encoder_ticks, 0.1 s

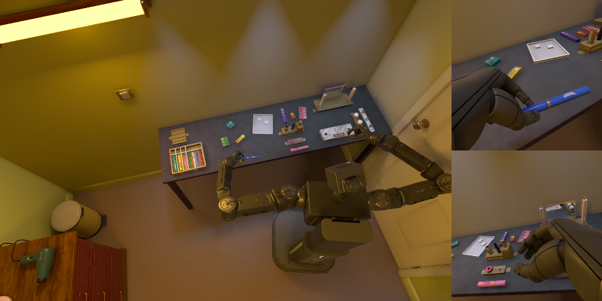R joints 102 79 -90 132 89 -35 78, 450 -139 267, 0 82 -58, 100 0 0, 14, tips 13 26 104, 20 52 105, 5 52 106, -9 33 56, -18 33 50. L joints 74 112 -92 110 129 -35 -8, 374 457 89, 8 -53 -85, -99 -15 0, 2, tips 14 -28 105, 13 -49 106, 5 -37 55, -9 -35 49, -18 -34 45. Torso joints 621. Base. Camera -332 388 1586, 45 11 -89, 7 -99 -8
3208,2943,1021,3546,3064,1652,2938,14,13,26,104,20,52,105,5,52,106,-9,33,56,-18,33,50,2888,3319,999,3296,3512,1655,1961,2,14,-28,105,13,-49,106,5,-37,55,-9,-35,49,-18,-34,45,621,0,0,2048

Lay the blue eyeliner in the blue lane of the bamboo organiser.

3208,2942,1020,3546,3063,1652,2938,14,13,26,104,20,52,105,5,52,106,-9,33,56,-18,33,50,2790,3369,1031,3298,3434,1804,2160,0,15,-38,102,15,-38,103,5,-37,54,-8,-36,47,-18,-34,44,621,0,0,2048
